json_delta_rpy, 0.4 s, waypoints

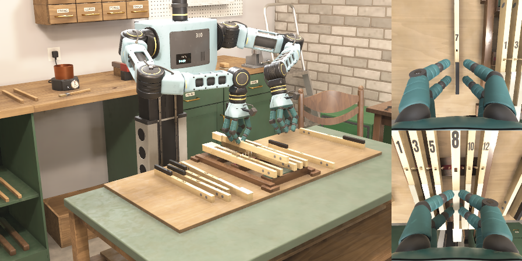R 438 -46 107, 1 -2 -100, 0 -100 2, 5, tips 19 -12 130, 19 10 130, -19 10 130, -19 -12 130. L 471 173 106, 33 -6 -94, 0 -100 6, 22, tips 19 19 131, 19 -19 131, -19 -19 132, -19 19 131. Base. Camera 1696 -1213 652, -76 59 -29, 62 78 -2

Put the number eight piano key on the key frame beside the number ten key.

{"right": {"position": {"x": -0.1, "y": -0.8, "z": -2.6}, "rotation": {"roll": -0.4, "pitch": -1.4, "yaw": 0.0}, "grip": 0.00, "thumb": {"thumb_x": 0.0, "thumb_y": 23.1, "thumb_z": -12.1}, "index": {"index_x": 0.0, "index_y": -36.1, "index_z": -26.8}, "middle": {"middle_x": 0.0, "middle_y": -34.0, "middle_z": -24.0}, "ring": {"ring_x": 0.0, "ring_y": 36.0, "ring_z": -25.6}}, "left": {"position": {"x": 0.0, "y": -0.1, "z": 0.0}, "thumb": {"thumb_x": 0.0, "thumb_y": 0.4, "thumb_z": 0.8}, "index": {"index_x": 0.0, "index_y": -0.1, "index_z": -0.1}, "middle": {"middle_x": 0.0, "middle_y": -0.1, "middle_z": -0.1}, "ring": {"ring_x": 0.0, "ring_y": 0.1, "ring_z": 0.0}}, "base": {"forward": 0.0, "left": 0.2, "turn_left": 0.0}}
